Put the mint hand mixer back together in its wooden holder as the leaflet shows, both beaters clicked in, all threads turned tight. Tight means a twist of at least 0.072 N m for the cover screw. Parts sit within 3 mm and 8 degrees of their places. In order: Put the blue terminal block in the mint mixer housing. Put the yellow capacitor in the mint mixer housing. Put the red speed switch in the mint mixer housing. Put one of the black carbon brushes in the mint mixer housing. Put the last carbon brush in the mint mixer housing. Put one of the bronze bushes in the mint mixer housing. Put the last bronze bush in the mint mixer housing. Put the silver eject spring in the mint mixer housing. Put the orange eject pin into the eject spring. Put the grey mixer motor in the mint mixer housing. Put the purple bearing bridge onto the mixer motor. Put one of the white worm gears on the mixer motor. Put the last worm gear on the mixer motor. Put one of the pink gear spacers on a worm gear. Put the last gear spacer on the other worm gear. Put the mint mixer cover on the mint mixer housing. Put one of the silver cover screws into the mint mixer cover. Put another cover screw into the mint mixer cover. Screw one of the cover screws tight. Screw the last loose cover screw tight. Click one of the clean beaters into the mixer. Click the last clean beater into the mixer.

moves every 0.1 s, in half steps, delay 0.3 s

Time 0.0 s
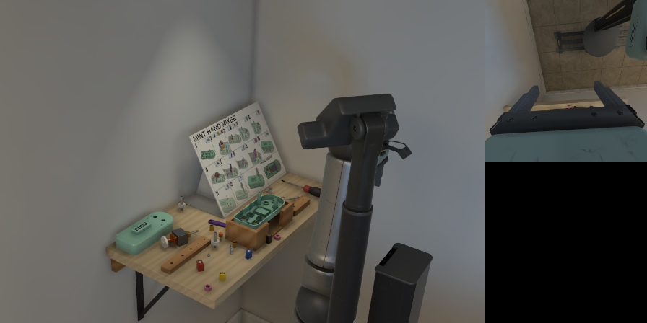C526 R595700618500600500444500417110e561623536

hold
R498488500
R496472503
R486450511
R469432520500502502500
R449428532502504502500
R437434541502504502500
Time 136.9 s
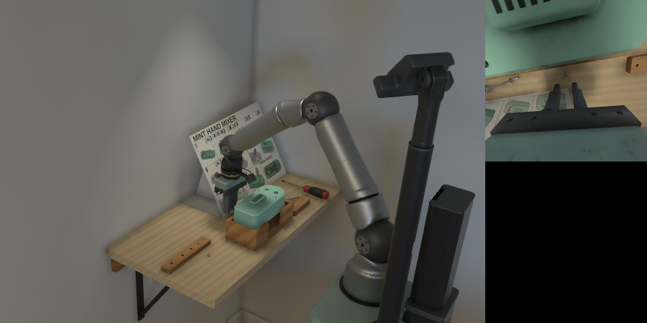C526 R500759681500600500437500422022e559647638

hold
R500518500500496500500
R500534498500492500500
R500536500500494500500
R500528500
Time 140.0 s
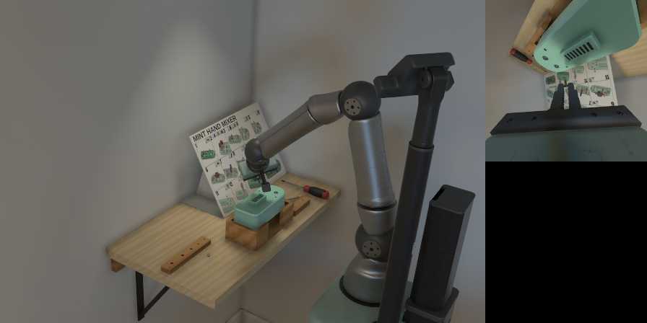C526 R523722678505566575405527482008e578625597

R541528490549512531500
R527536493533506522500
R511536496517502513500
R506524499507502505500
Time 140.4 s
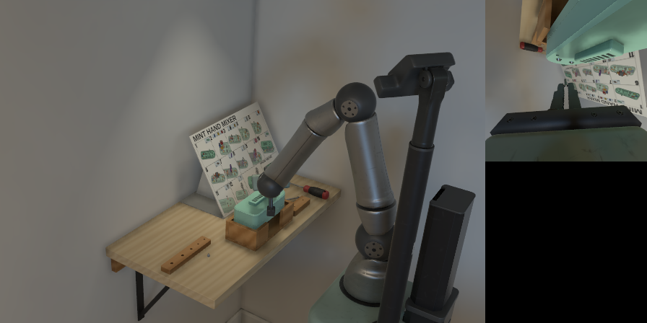C526 R534724676506532594400509504008e567628600

hold
R500500500
hold
hold
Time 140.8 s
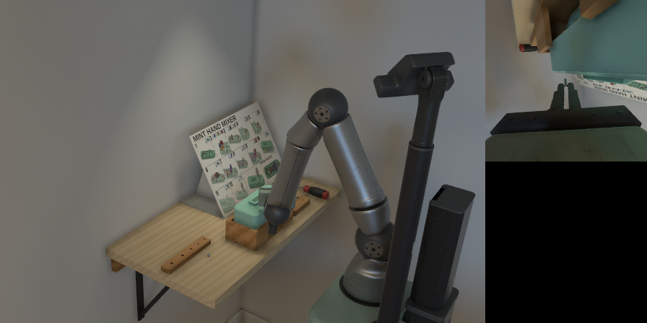C526 R536730675506521598400500506008e558632603

hold
R500508500502500502500
R498518500503500504500
R498520500
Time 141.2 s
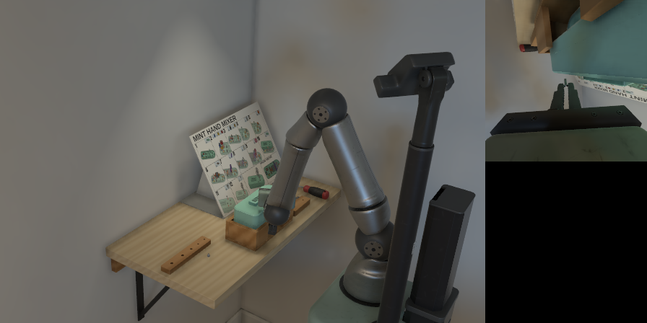C526 R536730675506521598400500506008e558632603

R500516500e487510515
R500514500e497510527
R500512500e503510536
R500506500e503506526
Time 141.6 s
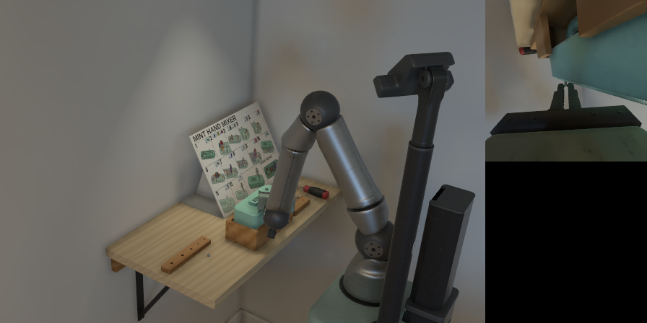C526 R536734675506520598400499506008e554635606

hold
hold
hold
R498502502500500500511
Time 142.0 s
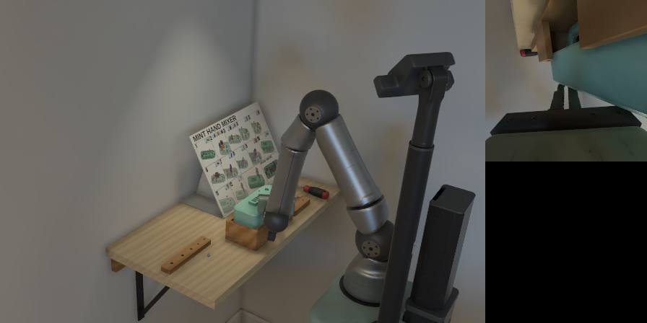C526 R536735675506520598400499506008e554636611

hold
R500502502
hold
R500492500
R500474500
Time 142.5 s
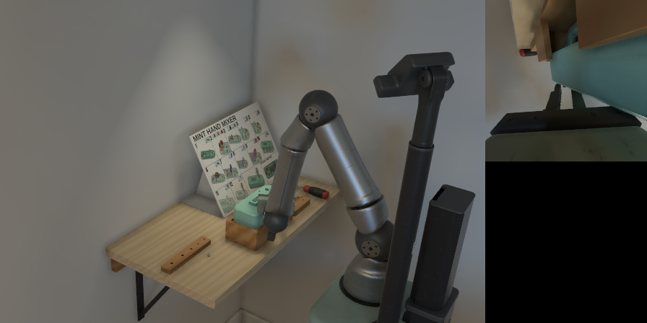C526 R536735675506519598400499506019e554636611

R490458490492500500500
R470450473475500499500
R451458456461498497500
R437482445451498497500
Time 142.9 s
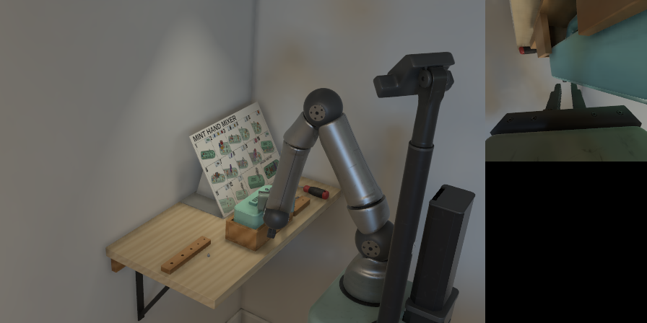C526 R535730675506522597400499506019e560632607

R427506439442496497500
R424520433440494497500
R428528432442494497503
R426536433442494497500
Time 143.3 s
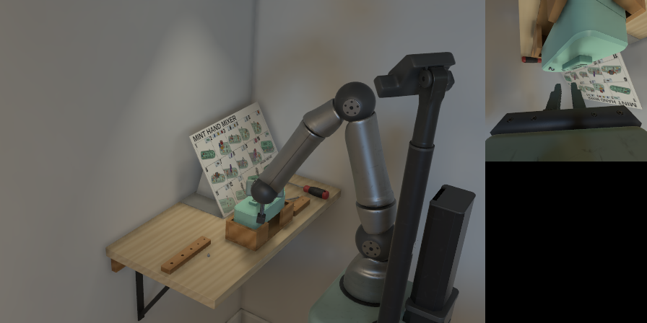C526 R520726661505559580400503503019e576625597

R426542431440494497500
R428548430441492499500
R430556432443492499500
R434564431445494500500
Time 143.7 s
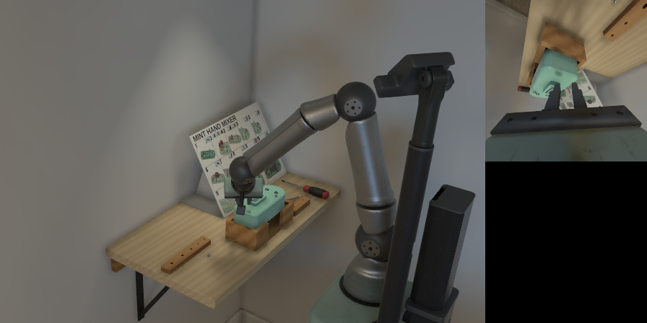C526 R505733648503585553400505497022e572626599

R441574438449494502500
R451582448457494500500
R467578464469496500500e451546562
R484562481484498499500
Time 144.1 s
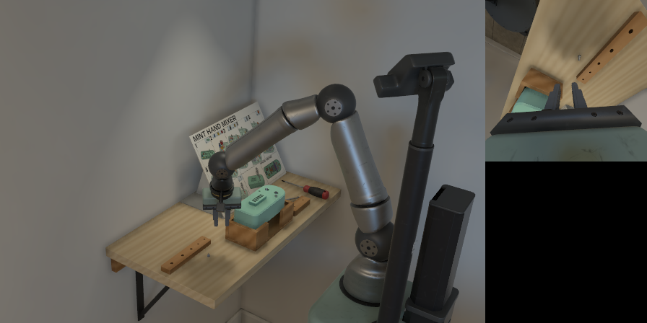C526 R490745633500599515400501490022e561632610

R497538494494500499500
R500518498498500500500
hold
hold
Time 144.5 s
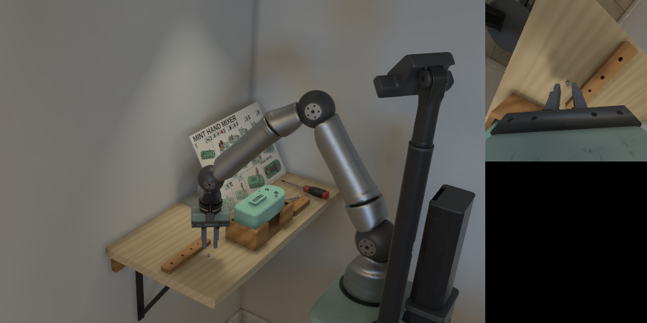C526 R485759628500600500401500488022e553640619

hold
R498518500500504500500
R496534499500508500500
R496538499
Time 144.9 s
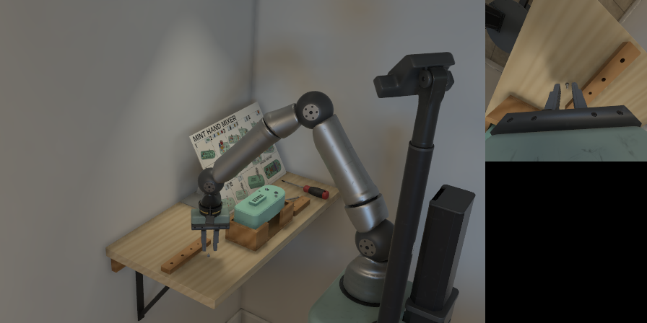C526 R485759628500600500401500488022e552640620

R500528500
R502516500
hold
hold
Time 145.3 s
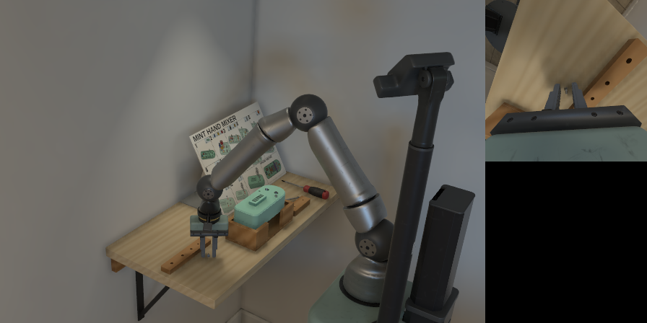C526 R485766628500600500400500491022e548643621

R500498500500500500478
hold
hold
hold
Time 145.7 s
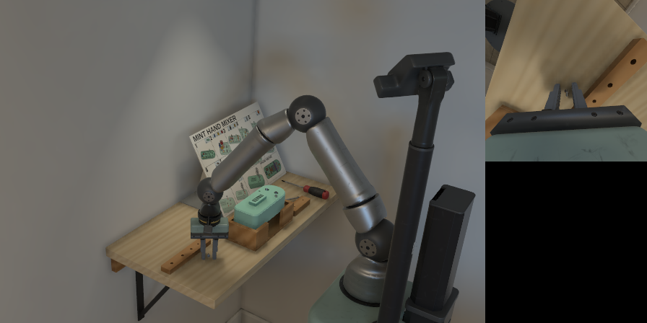C526 R485767628500600500400500491010e548644621

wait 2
R500482502
R501460504498502500500
R506434511495506507500
R512416520492514514500
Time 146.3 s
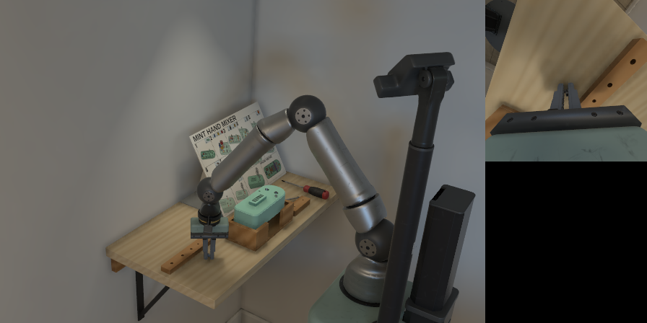C526 R485765628500600500400500491008e549643621

R525412534488522521500
R531420547481528526500
R537428556473534532500
R540436562468538537500
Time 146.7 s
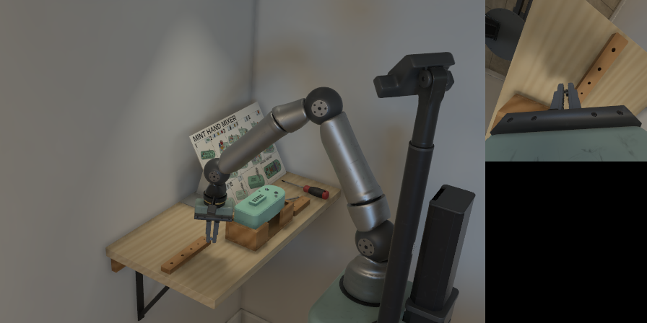C526 R488748632490599495401490502008e563634618

R541444567464540537500e587488520
R544452571460540534500
R546458571455538533500
R544464569453534533500
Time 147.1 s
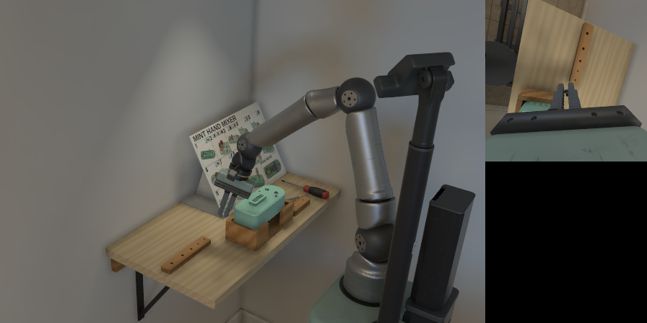C526 R496734646461590480411469534008e583629620

R546470571451532532500
R546476573447530531500
R548484570444526529500
R548492570444522527500
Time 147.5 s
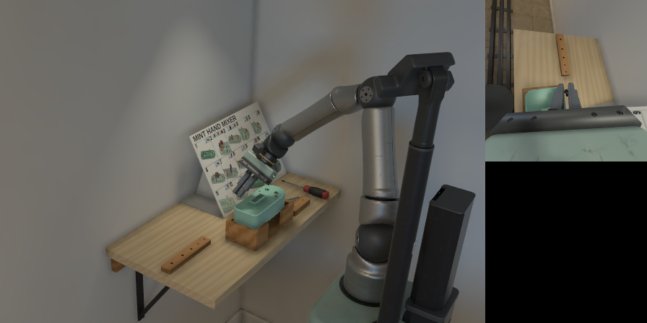C526 R507726661434568467433467567008e597632629

R548506568444518525500e560574590
R545522563447514522500
R531534543465508517500
R514536520483504507500
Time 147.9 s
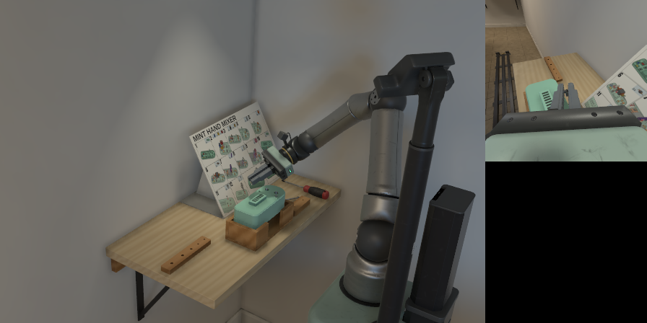C526 R517724676417535458451488587008e609644647

R503522506
hold
hold
R502510500498500498500
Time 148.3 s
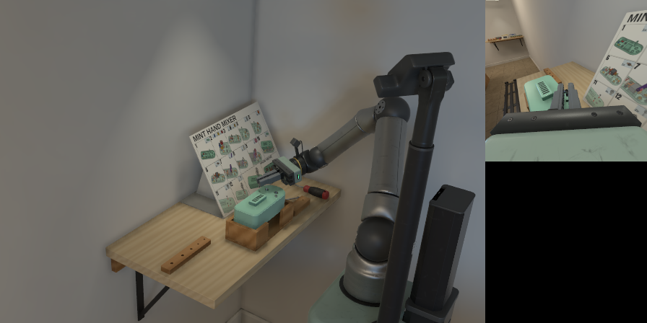C526 R522730682412521456455500589008e614655657

R502518500
R500518500
R500514500
R502512502
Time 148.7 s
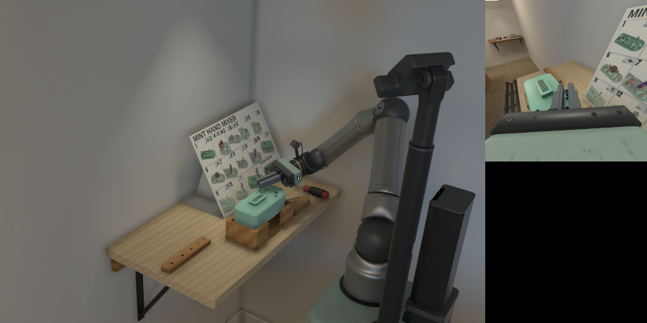C526 R522732682413521456455501589008e614656658

R502512500
R500508500
hold
hold
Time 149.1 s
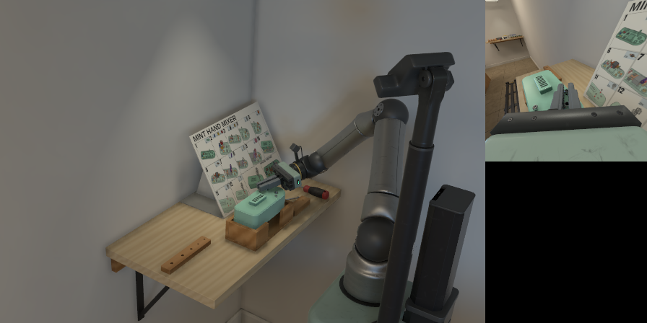C526 R522735682413521456455501590008e614658660

R500502500500500498511
hold
R500502500500500500500
hold
R500492500
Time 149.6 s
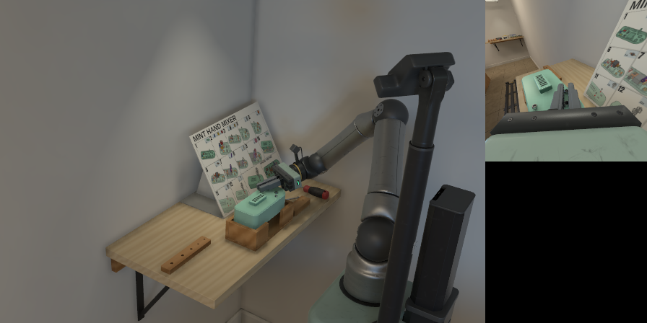C526 R522735682413521456455502590019e614658660

R500474500
R500464500516496499500
R498468500543490500500
R498478498563482500500
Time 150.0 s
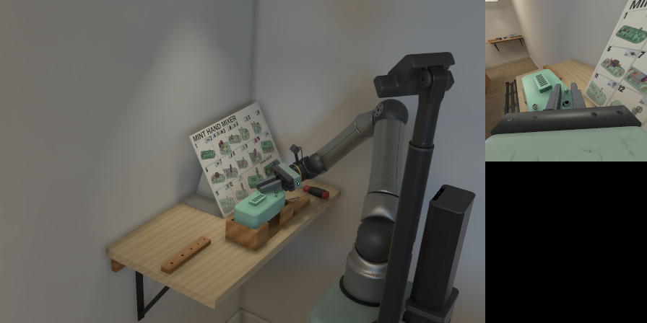C526 R522734682413521456455502590019e614657659

R498488498569476499500
R498496498571472499500
R498500500571468497500e487470466
R500502500568464495500
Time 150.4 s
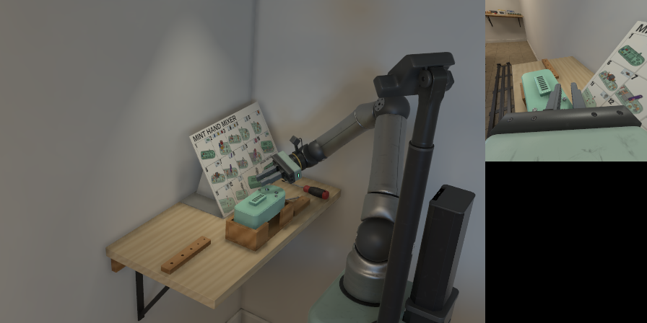C526 R522728682417537458447472580019e611647650

R500504500564460496500
R500504500562456494500
R500504500560454493500
R500504500557450491500
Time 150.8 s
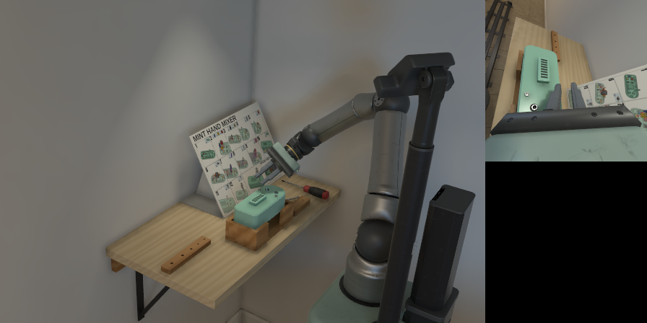C526 R522728682429560464430441540019e608641643

R502506502555446489500
R502506502553444488500
R502506500548442485500
R502506500544440484500
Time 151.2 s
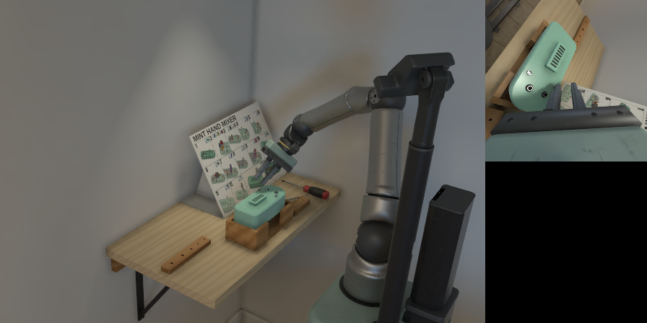C526 R522729682445578472422439483019e602637638

R502506502539438482500
R502506502537436481500
R502506502535436479500
R502506502528436476500e478502500
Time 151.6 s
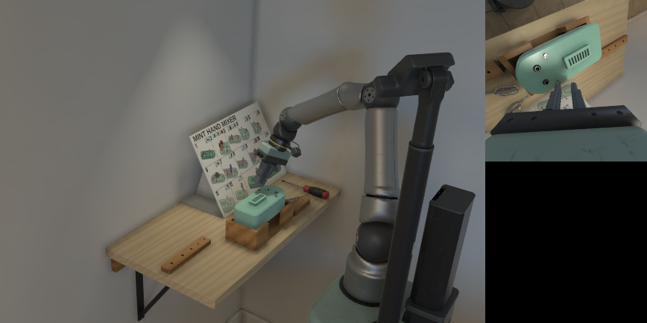C526 R522730682465592482437463432019e597635634

R504506501524436475500
R502506502518444478500
R502504500513458483500
R502504502508476488500
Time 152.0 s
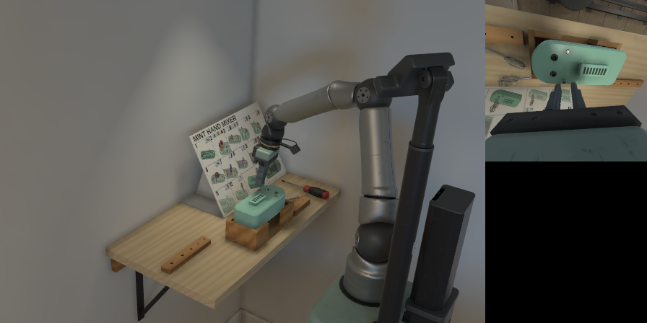C526 R523732683488599493476490404019e591635634

R500502502503490495500
R500500500
hold
hold
